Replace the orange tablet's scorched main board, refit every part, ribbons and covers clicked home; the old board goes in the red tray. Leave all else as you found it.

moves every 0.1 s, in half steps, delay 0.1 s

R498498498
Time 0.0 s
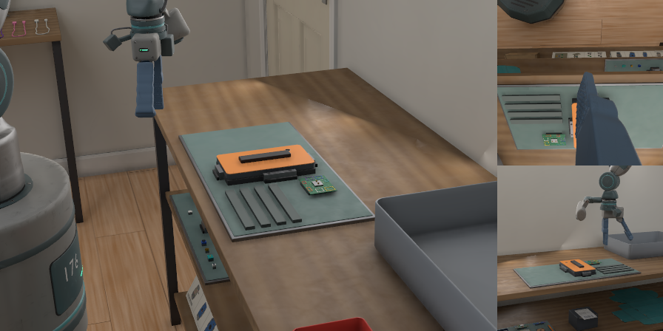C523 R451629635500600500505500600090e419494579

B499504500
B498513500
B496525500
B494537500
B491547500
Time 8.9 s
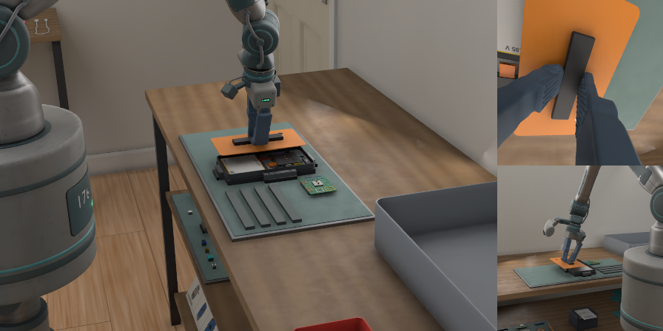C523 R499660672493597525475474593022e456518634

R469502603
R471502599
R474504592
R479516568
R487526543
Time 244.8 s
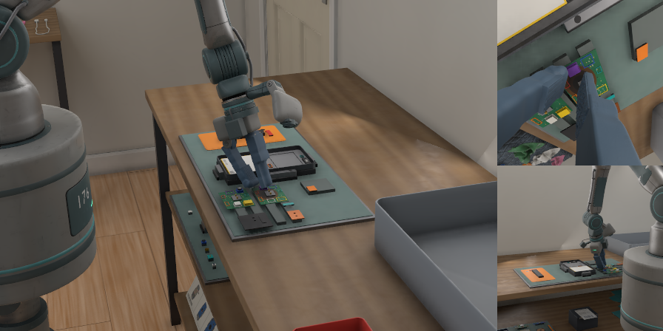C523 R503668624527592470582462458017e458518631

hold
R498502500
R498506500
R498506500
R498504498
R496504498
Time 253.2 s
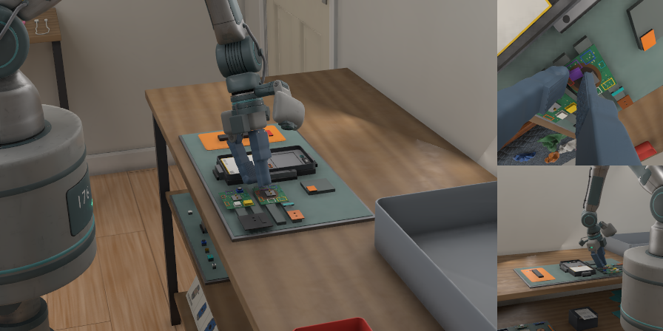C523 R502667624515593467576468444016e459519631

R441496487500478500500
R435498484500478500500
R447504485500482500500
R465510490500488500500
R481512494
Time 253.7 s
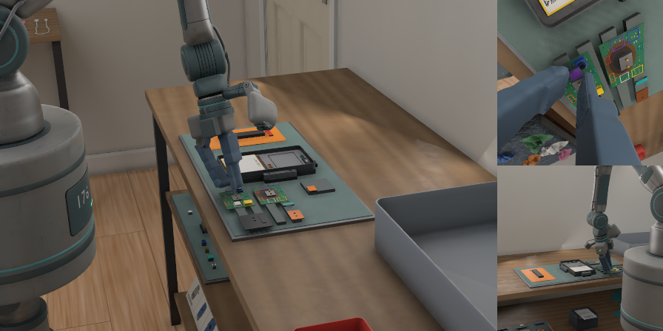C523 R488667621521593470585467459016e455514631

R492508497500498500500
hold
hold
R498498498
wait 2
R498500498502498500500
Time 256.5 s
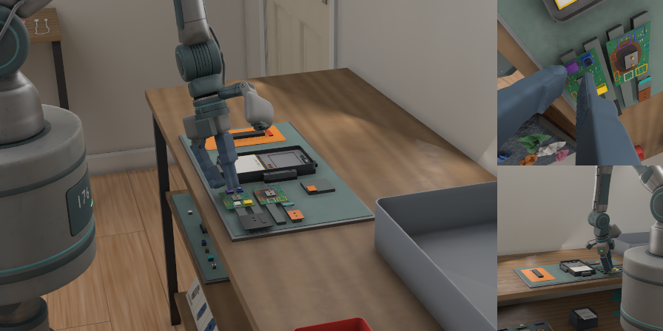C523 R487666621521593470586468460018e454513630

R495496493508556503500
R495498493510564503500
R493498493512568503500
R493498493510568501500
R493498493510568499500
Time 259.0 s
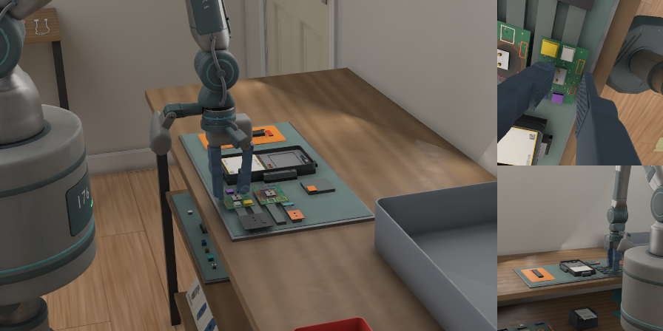C523 R482668615499600500403499475031e459511611

hold
R499498508
R502496518502500500500
R506494533504500500500
R509494543506500501500
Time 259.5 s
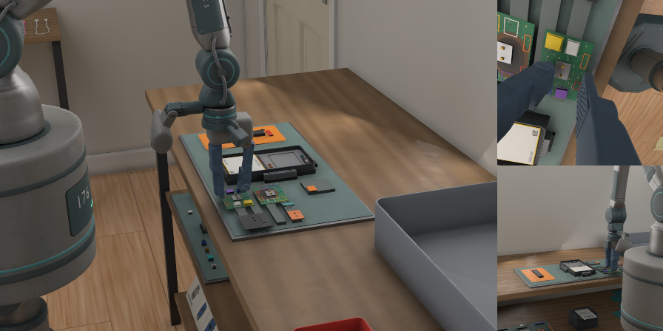C523 R483668618499600500403499475031e459511612

R510494552
R508496551506500501500
R505504537
R504512519
R503510506502500498500
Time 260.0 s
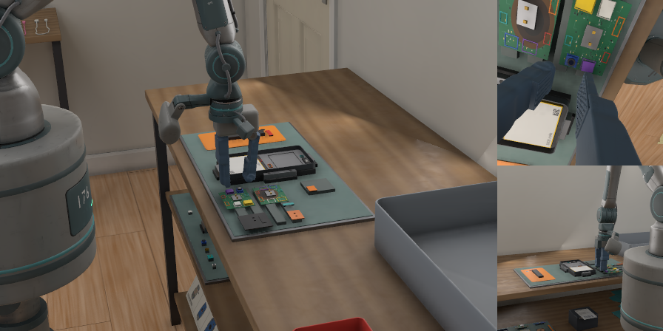C523 R485668630498600504403499475031e458513619

hold
R498498498
hold
hold
R498500498
R499500496
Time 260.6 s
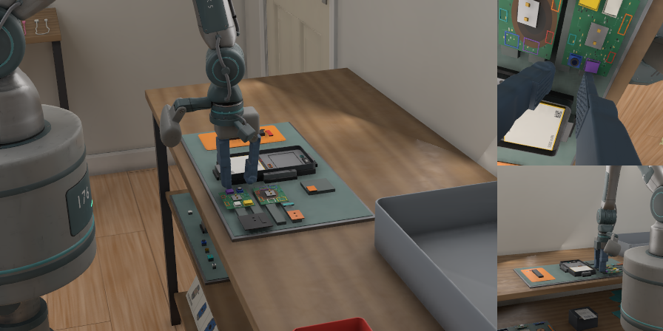C523 R485669630499600505403500475031e459514619

hold
R499498496
hold
R499496496
hold
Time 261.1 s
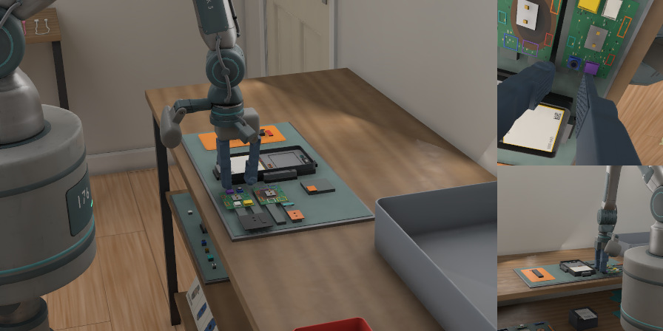C523 R486670630499600505403500474031e460514619

hold
hold
R498498500
R498496502
R498492502
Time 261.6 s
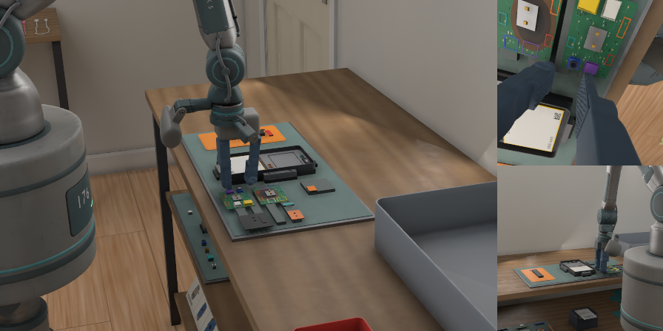C523 R486670630499600505403500475031e459514619

R498488498
R494486481498500500500
R490488465496500500500
R486494450496500500500
R483498441494500501500
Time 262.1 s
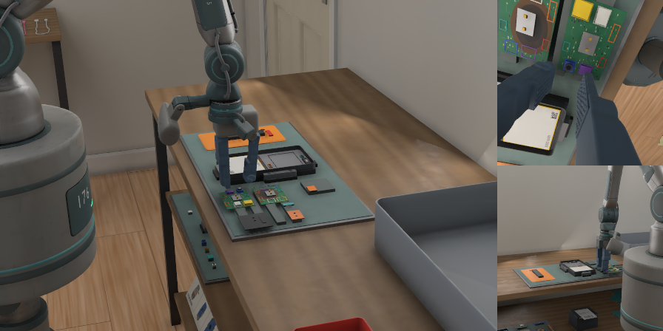C523 R485667626499600503403500474031e458512617

R484502448
R489504462496500500500
R495504479
R495504493
R496504500
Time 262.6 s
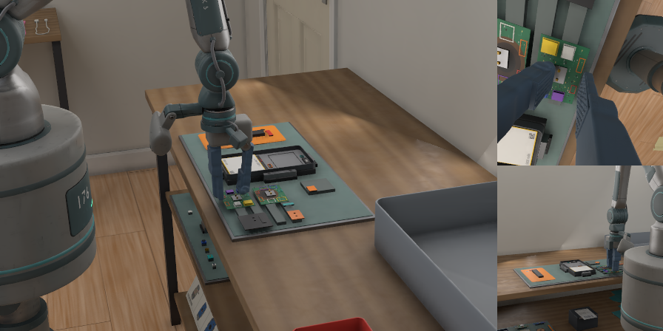C523 R482668615499600500403499474031e459512611

R498500500
hold
hold
R498502500
R498508500
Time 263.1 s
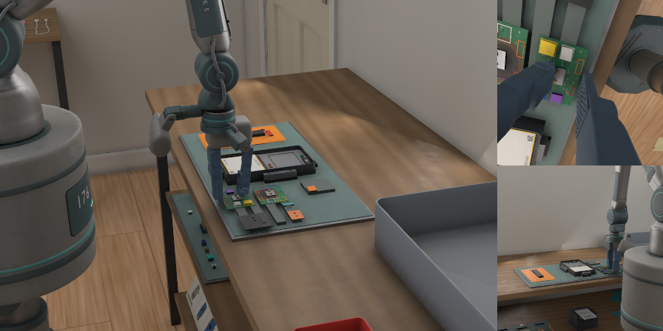C523 R482669615499600500403499474031e460512611

R498508498
hold
hold
R500500500
hold
R500500500
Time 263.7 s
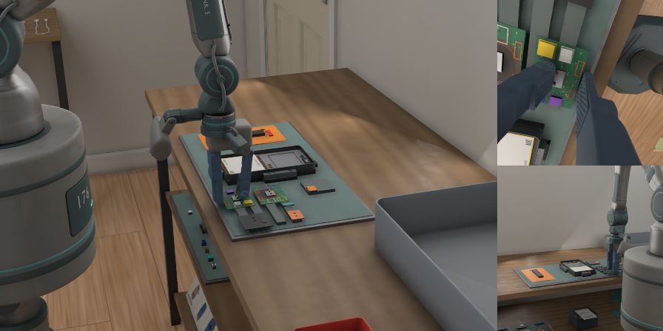C523 R482671615499600500403499474031e461514611

R500502500
R500504500500500500494
hold
hold
hold
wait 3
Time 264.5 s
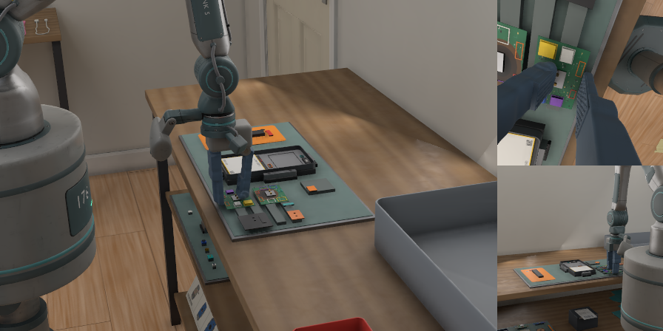C523 R482671615500600500403500474029e461514611

hold
R496502500500500502496
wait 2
R498502500
R498500498500500500500
R498498498
R498496498
R498492500
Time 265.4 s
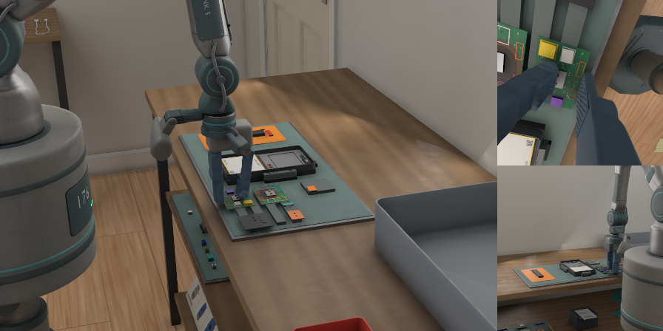C523 R482671615499600500403499474028e461514611

R498488500
R498484500
R500480502
R506478513
R513478526
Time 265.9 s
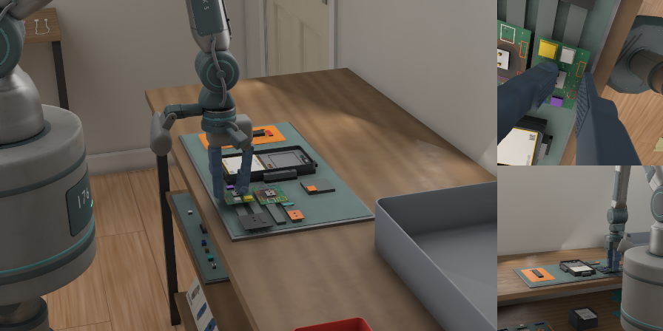C523 R482668615499600500403499474028e459511611

R525484543500500502500
R531492556
R535498561500500502500
R535498561
R533498561502500502500
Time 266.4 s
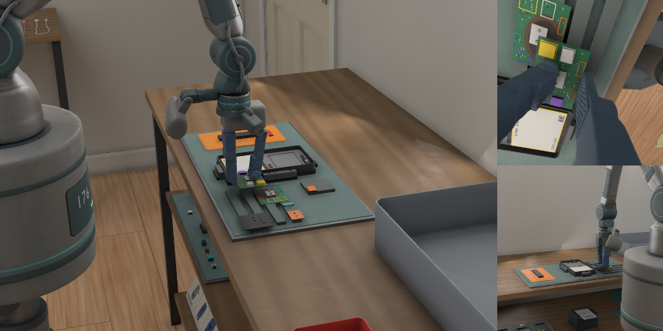C523 R488665626498600499403498475028e458512618

R533498561
R535498559
R535498559500500500500
R533496559500500502500
R531496556
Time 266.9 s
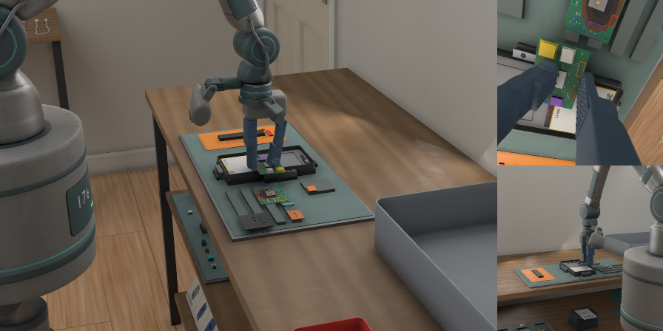C523 R498665643496600499403496475028e459517627

R528498550
R521500539500500500500
R515500526
R508502513
R503500504502500500500
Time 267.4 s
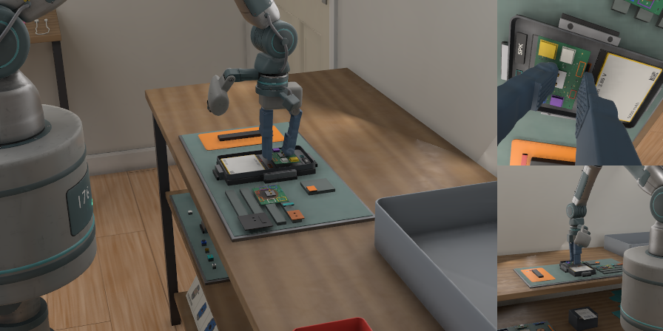C523 R507665657494600498403494475028e461523634

R500498500
hold
hold
R500504498
R500510498
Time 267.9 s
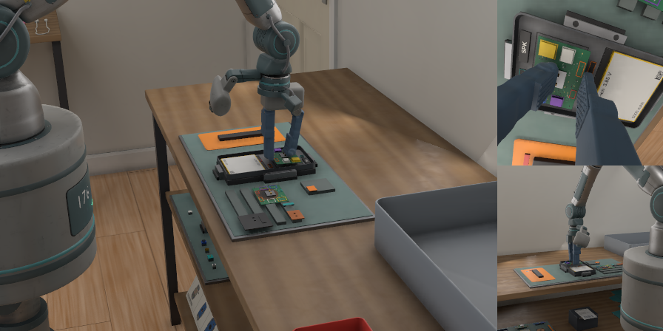C523 R507666657494600498403494475028e461524634

R500510498
R498504498
hold
hold
R496500500500500500500
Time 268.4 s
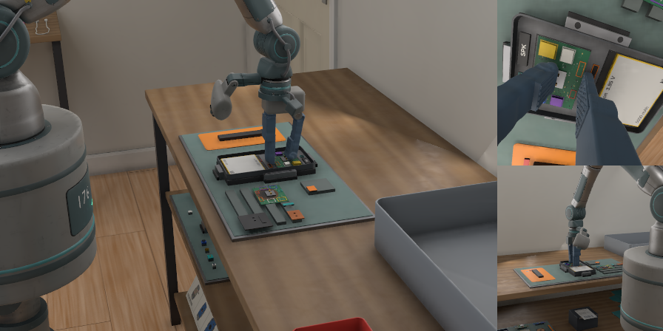C523 R508668657495600498403494475028e462525634

R498500500
hold
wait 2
R500500500
R502500500500498498500
hold
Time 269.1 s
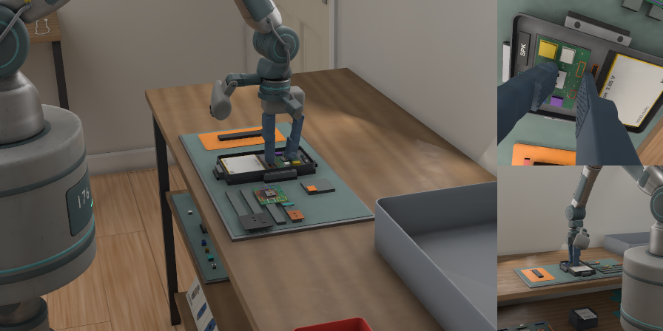C523 R508668657495600498403495475027e462525634

R500500500500500496500
R500502500500500496500
hold
hold
R498500500
R498498500500500500510
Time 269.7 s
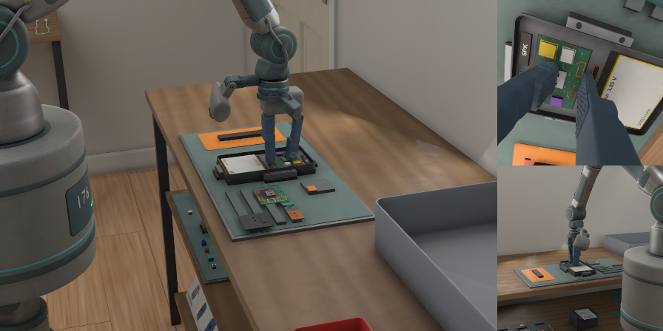C523 R508668658498600499403497475027e462525635

R498498500500500500503
hold
R498498498
R496496498
R496494498
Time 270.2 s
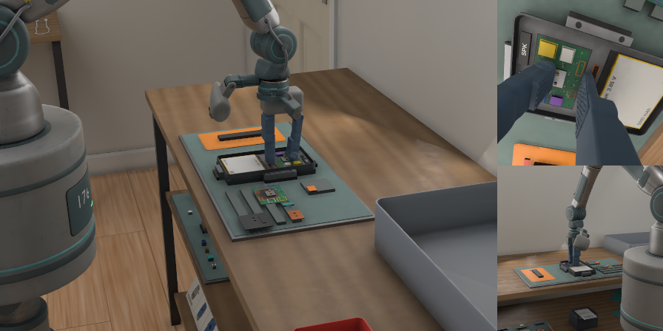C523 R508668658497600499403497475031e462525635

R498490498
R498484498
R498482498
R498486500
hold
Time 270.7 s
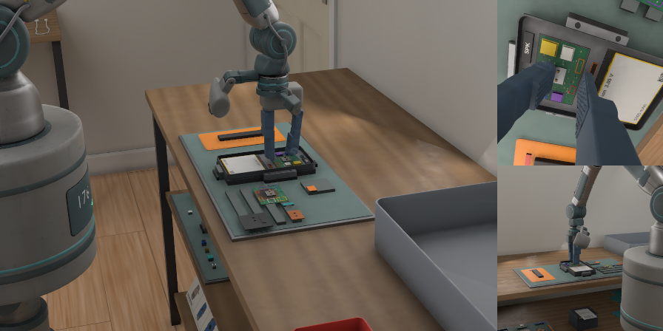C523 R508666657498600499403497475031e461523634

hold
hold
R499490494500504500491
R503484488500512502500
R510486481500528504500
R518494472499542508500
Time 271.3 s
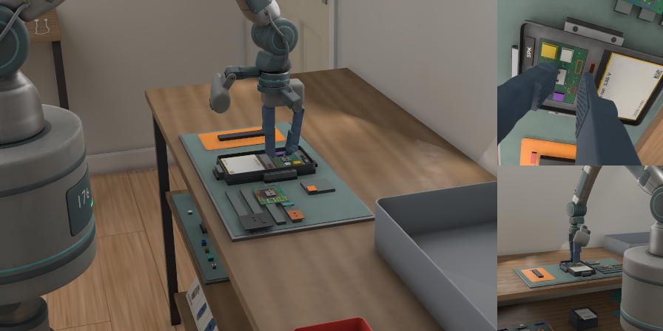C523 R509664656496600499402496481021e460522633

R525498465501554510500
R529496459503562510500
R530496457503566510500
R528498457503566510500
R528498457505566509500
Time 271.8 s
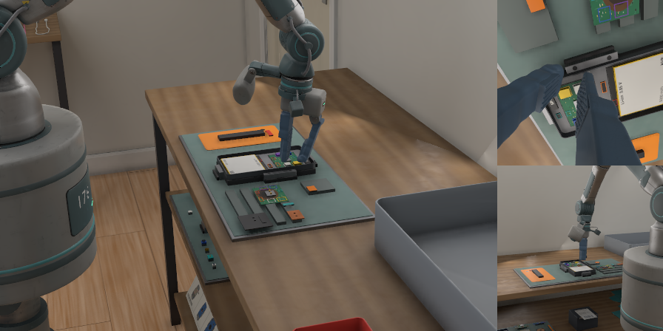C523 R516663646487599505408486536022e466525625

R530496457507566509500
R530496457509566509500
R530498457509564507500
R527498459509562505500
R525500463510558503500
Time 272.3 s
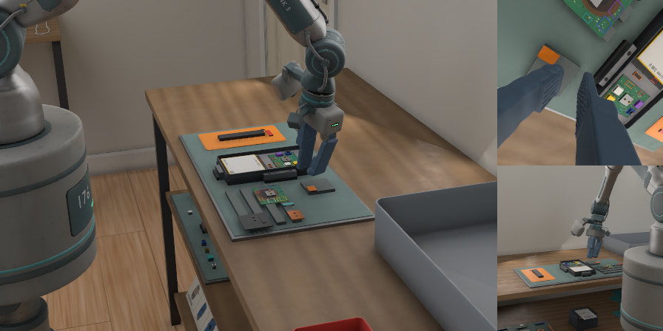C523 R524664635486597520447476581022e471528612

R518512470508546501500
R513522479504530500500
R505524491502514500500
R500518496
R498508498
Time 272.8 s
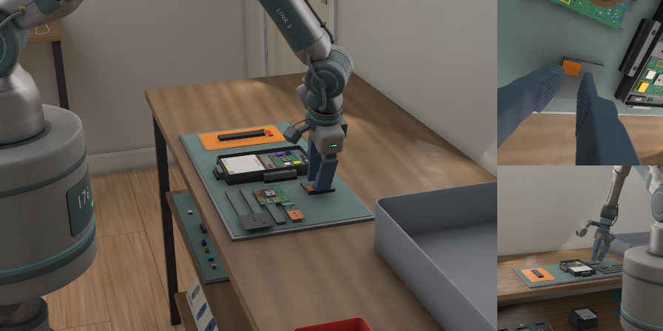C523 R528668629492595529475470592022e474531605

R498500500
hold
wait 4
R498496502
hold
hold
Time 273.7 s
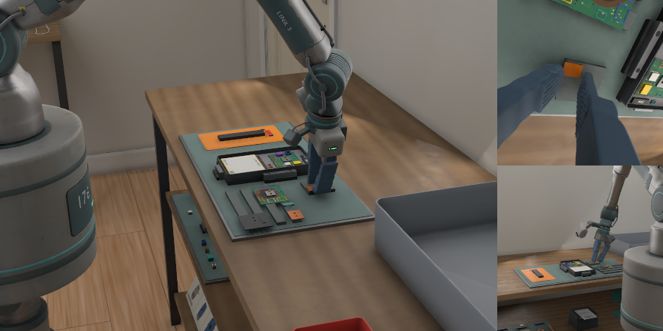C523 R528669629492596529475470592022e475532605

R498498498
hold
R498500498
R498506498500502500500
R498508498
R498504498
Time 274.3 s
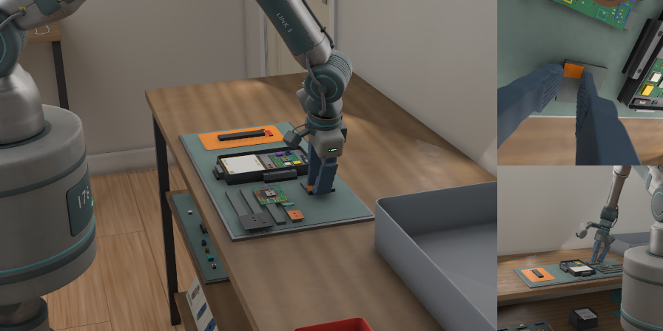C523 R528670629493596529475470592022e475533605

R498500498
hold
hold
R498500498
R498502498500500500497
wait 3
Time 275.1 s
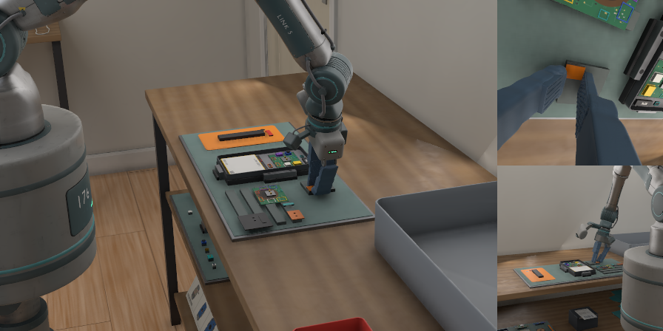C523 R529671629492595529476470592018e475533605

hold
hold
hold
hold
R498502500
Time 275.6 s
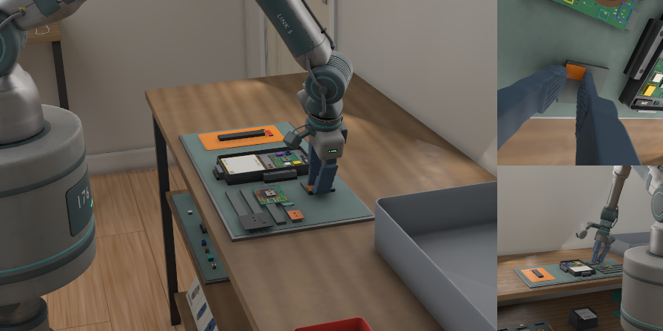C523 R529670629492596528476471592018e475533605

R498500500
hold
R498498500
hold
R498496500
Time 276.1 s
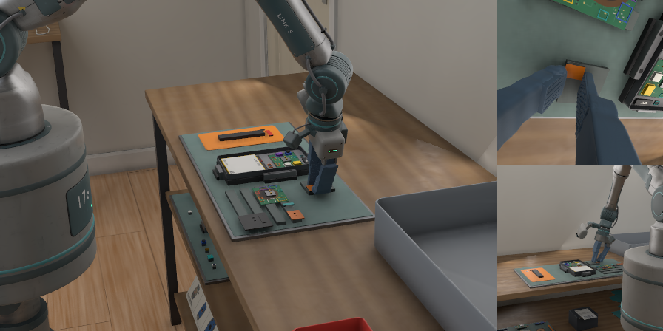C523 R529670629492596528476471592018e475533605

hold
hold
hold
R498494498
R496492498500498500509
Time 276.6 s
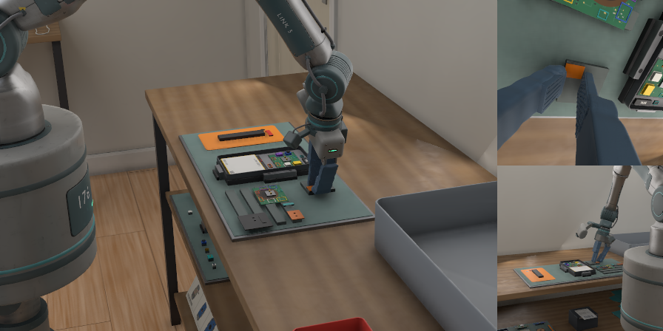C523 R529670629492596529476470592019e475533605

R492492497500490502500
R490494497498480504500
R487496492493466507500
R483496490491456509500
R479496489491450509500
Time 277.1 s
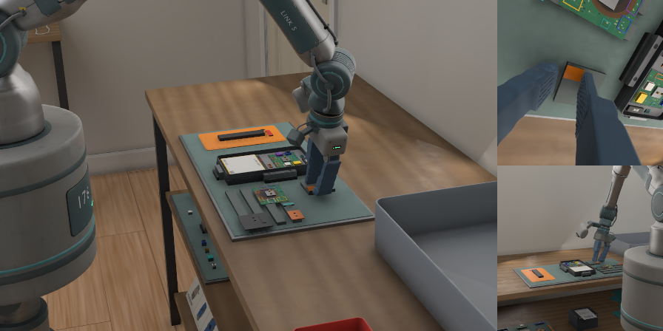C523 R527669628487596526466471590028e476534606

R479494489491450509500
R481496492491456507500
R485496494491466505500
R489498495494478503500
R494498497496488501500
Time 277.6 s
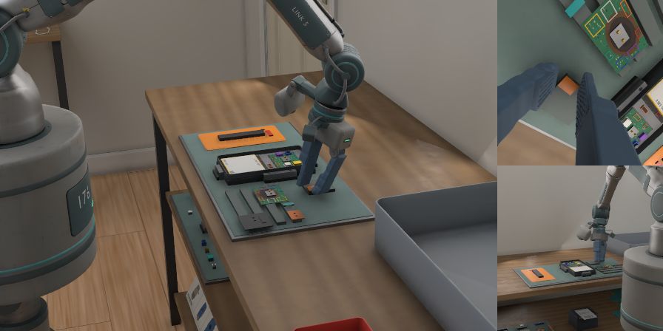C523 R522669626472596507431474568028e476537611

R496498498498494500500
hold
hold
hold
R500500498
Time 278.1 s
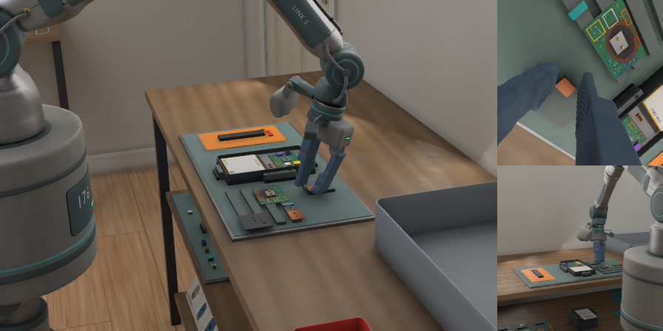C523 R522669626471596504427475564028e476537612

R500504498
R499504496
R499502496
R498502498
R500502498
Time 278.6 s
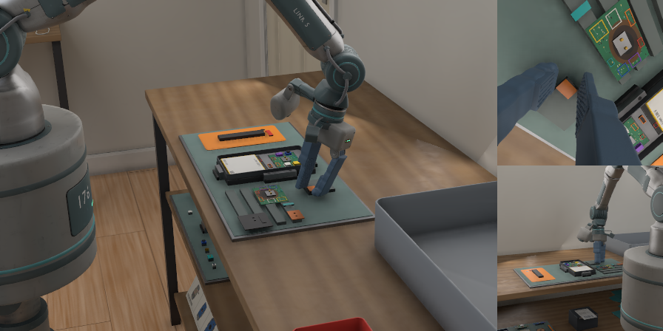C523 R522670625471596504427475564028e477538612

hold
hold
hold
R498500498500500500497
hold
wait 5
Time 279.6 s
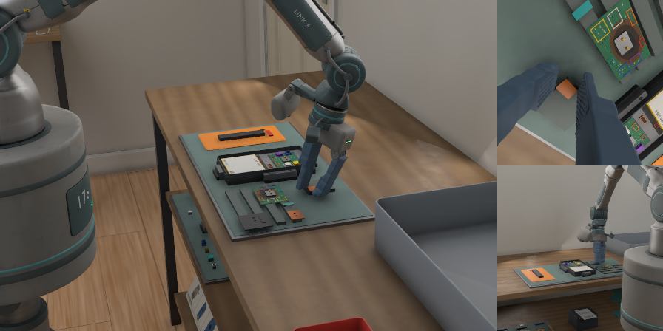C523 R522670625471596504427475564028e477538612

R498500498500502500497
hold
R496500498500500500496
R496500498500500500509
hold
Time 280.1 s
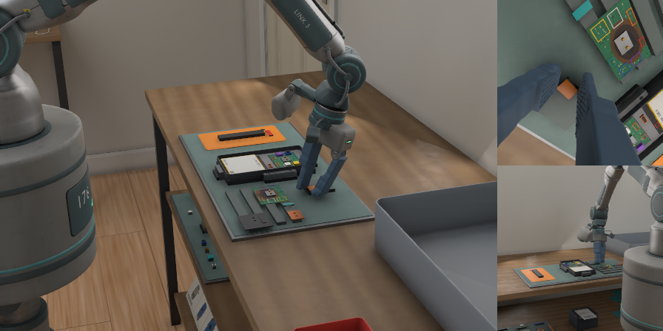C523 R522670625471596504428475565025e477538612

R498500500
R498498500
hold
R498496500
R498494500
R498492500
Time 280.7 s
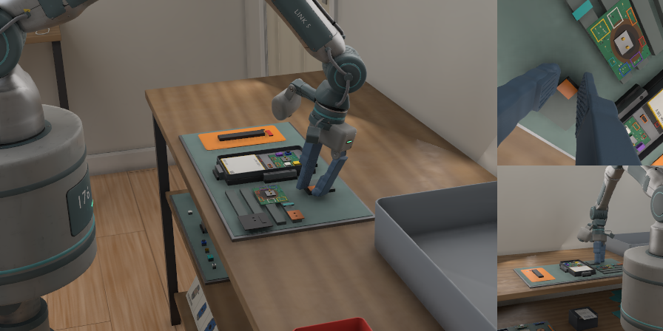C523 R522670625471595504428475565025e477539612

R498492500
hold
R496496498
hold
hold
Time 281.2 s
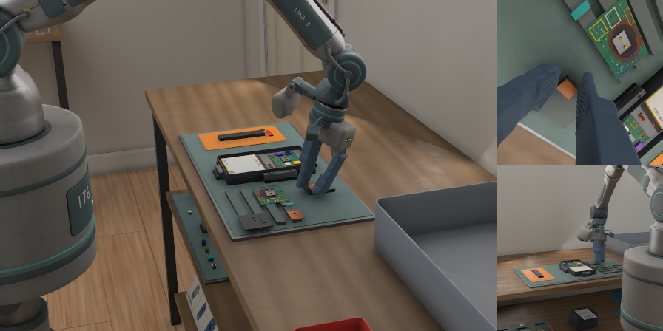C523 R522669625471595504428475565025e477538612

hold
R498490500
R498480500500498500500
R496474503500488500500
R491474511500478498500
R486482518500464498500
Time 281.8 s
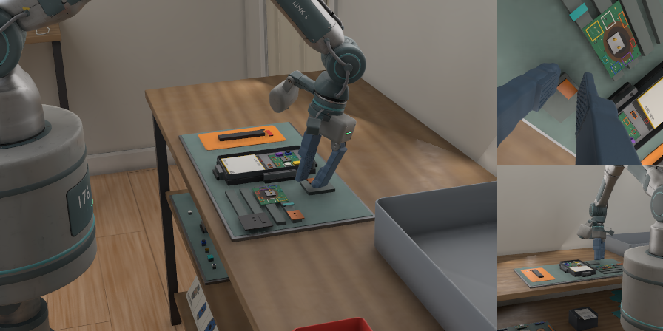C523 R522666626470595503426475562025e476536612

R485490524498454500500
R483496524498450500500
R483498524498450498500
R481498524500450498500
R481498524500450498500
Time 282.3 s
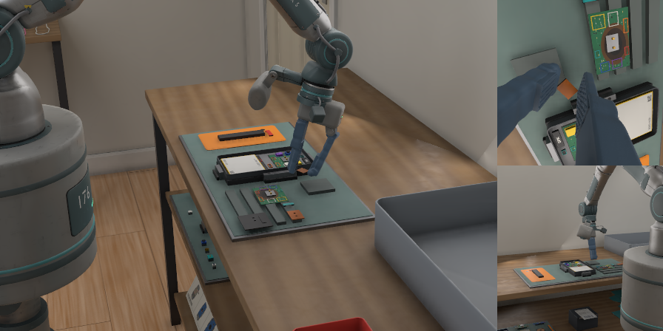C523 R518664633474596489405477522025e472533621

R483498524500452498500
R483496524500450498500
R483496524500450498500
R481496524500450498500
R481498524500450498500
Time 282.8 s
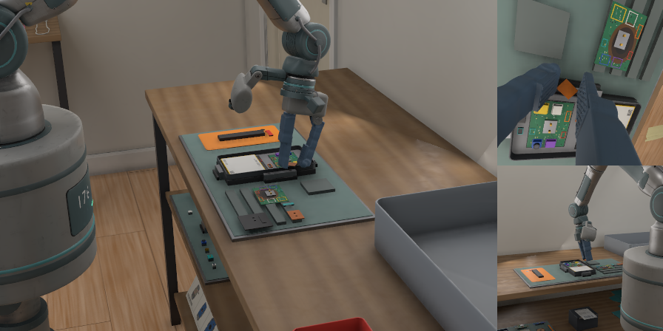C523 R514664640483596479405478476025e467530629

R483498524500452498500
R483498524500452498500
R483498524500452498500
R485498520500458498500
R488500515500468498500
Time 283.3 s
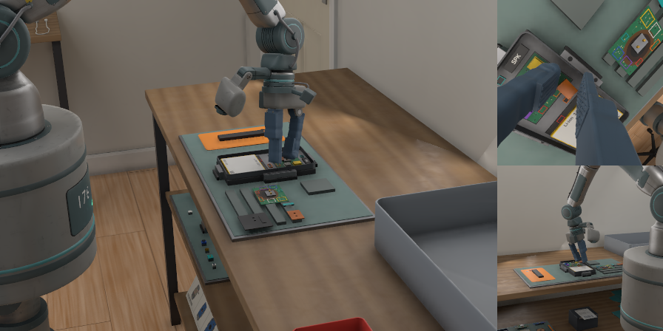C523 R509664647496596474426479436025e462526636

R491506507500480500500
R496510503
R498508500502498500500
hold
hold
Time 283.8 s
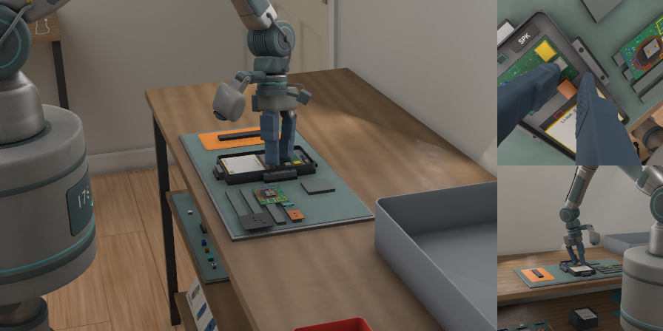C523 R508666649499597474435480427025e460526639

hold
R498500500496500498500
R498502500495500495500
R498502500
R498500498498500498500
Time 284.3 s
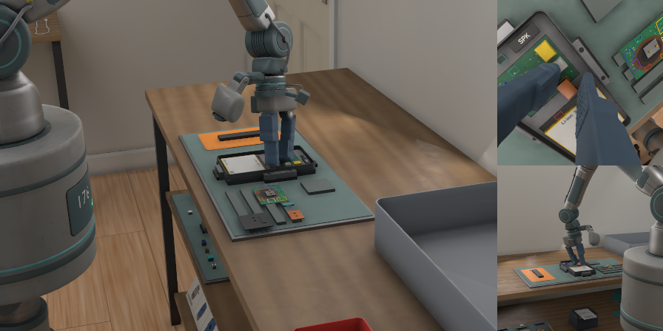C523 R508667649501596472434480427025e460527640

hold
R496500498
hold
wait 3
R497500496
hold
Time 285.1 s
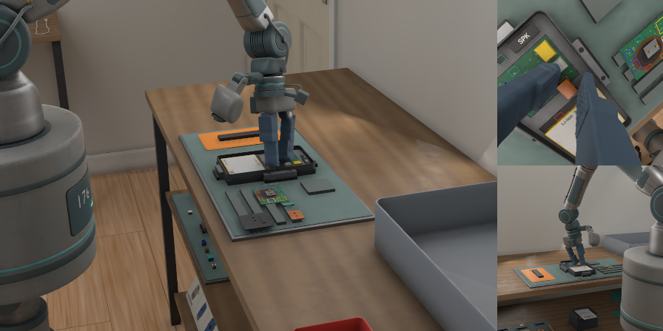C523 R508667649502596472434480427025e460527640

hold
hold
R498498500
R498498500500500500510
hold
hold
